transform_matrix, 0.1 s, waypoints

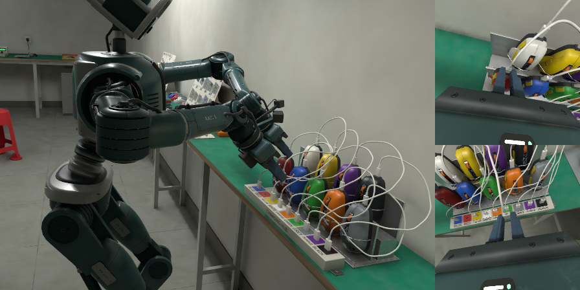R 456 -277 974, 67 18 -72, 25 -97 0, 15. L 549 -18 952, 68 18 -71, 26 -97 0, 11. Base. Camera 190 -1158 1307, 12 95 -28, 99 -10 7
right matrix: 0.696 0.255 0.672 0.456 0.185 -0.967 0.176 -0.277 0.694 0.002 -0.720 0.974; gripper: 0.015
left matrix: 0.683 0.256 0.684 0.549 0.180 -0.967 0.182 -0.018 0.708 -0.001 -0.707 0.952; gripper: 0.011
base: 0.000 0.000 0.000

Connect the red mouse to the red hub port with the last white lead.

right matrix: 0.696 0.265 0.668 0.455 0.198 -0.964 0.176 -0.278 0.691 0.010 -0.723 0.974; gripper: 0.000
left matrix: 0.686 0.250 0.683 0.548 0.177 -0.968 0.177 -0.019 0.706 0.000 -0.708 0.954; gripper: 0.026
